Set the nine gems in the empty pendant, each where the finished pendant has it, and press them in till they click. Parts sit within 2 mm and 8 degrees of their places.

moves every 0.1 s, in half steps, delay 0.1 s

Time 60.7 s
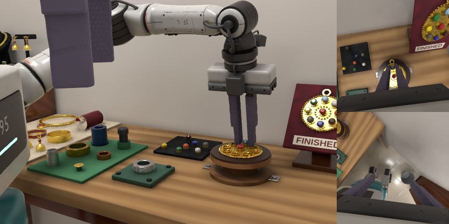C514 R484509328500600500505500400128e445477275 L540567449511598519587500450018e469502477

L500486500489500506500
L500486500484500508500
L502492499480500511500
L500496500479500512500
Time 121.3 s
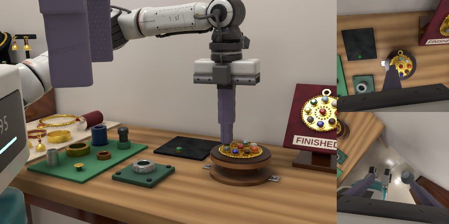C514 R484509328500600500505500400128e445477275 L529565447501600500591499458000e465505485

L500534503
hold
hold
L500516500
L498498504500500503520
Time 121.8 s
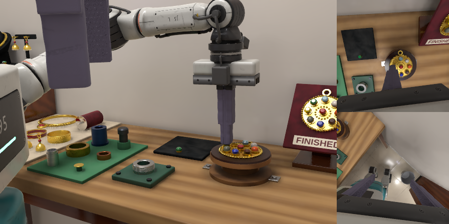C514 R484509328500600500505500400128e445477275 L529566447501600500591499458000e465505485

L490488510500502503500e490490503
L481482521500506500500
L464490538500514500500
L449506555500524500500
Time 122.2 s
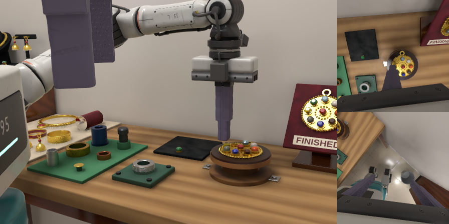C514 R484509328500600500505500400128e445477275 L526563450500600500589500455001e460505489

L443516562500530500500
L440522562500530500500
L440528562501530502500
L443530560501530502500
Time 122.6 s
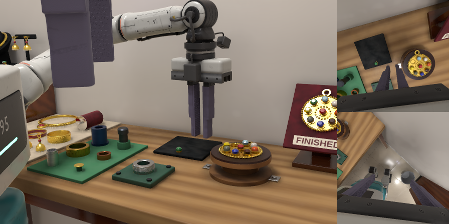C514 R484509328500600500505500400128e445477275 L513567463501600500578499437020e447512502

L452530549501526502500
L464528538500520500500
L481520521
L494510508500504503500
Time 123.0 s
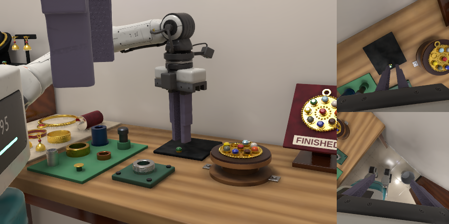C514 R484509328500600500505500400128e445477275 L504573473501600500565499424020e438519508

hold
hold
hold
hold
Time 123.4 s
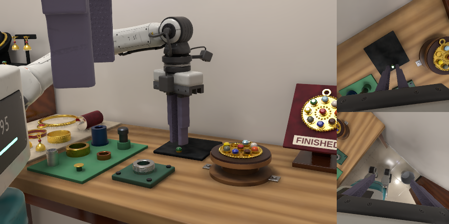C514 R484509328500600500505500400128e445477275 L504574473500600500564500424020e438518508

hold
L499510498e496496501
L499520498
L500522500
L500520500
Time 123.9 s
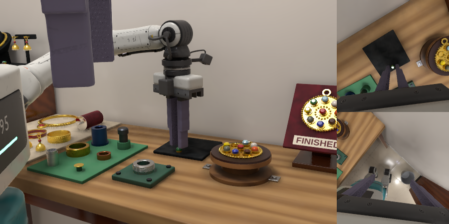C514 R484509328500600500505500400128e445477275 L503577473500600500565500424020e438519508

L500512500
hold
hold
L500500500502500499480
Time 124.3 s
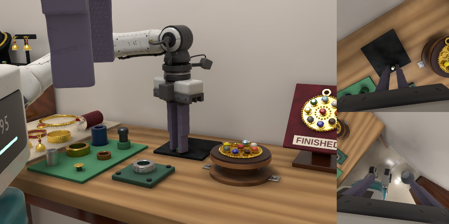C514 R484509328500600500505500400128e445477275 L503579473500600500565500424020e438519508

hold
hold
hold
hold
